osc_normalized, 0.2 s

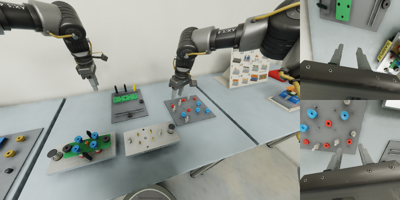R 575 -143 978, 0 0 -100, -61 79 0, 44. L 570 300 1043, 0 0 -100, -96 -29 0, 36. Base. Head 1 43. Camera 133 3 1352, 73 1 -68, 2 -100 0

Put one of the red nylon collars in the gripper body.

[0.065, 0.016, -0.169, 0.000, 0.000, 0.000, 0.31, 0.000, 0.000, 0.000, 0.000, 0.000, 0.000, 0.35, 0.000, 0.000, 0.000, 0.000, 0.000]
